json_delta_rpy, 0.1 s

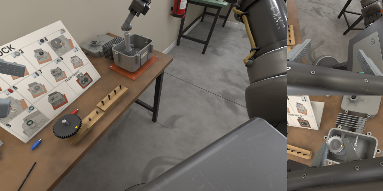R 731 -276 249, 34 46 -82, 80 -60 0, 38. L 332 69 380, -13 -81 -56, -96 -3 26, 110. Base. Camera 118 -36 523, 57 -30 -77, -47 -88 0

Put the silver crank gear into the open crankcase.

{"right": {"position": {"x": 0.9, "y": -0.4, "z": -6.0}, "rotation": {"roll": 0.0, "pitch": 0.0, "yaw": -0.5}, "grip": 0.26}}
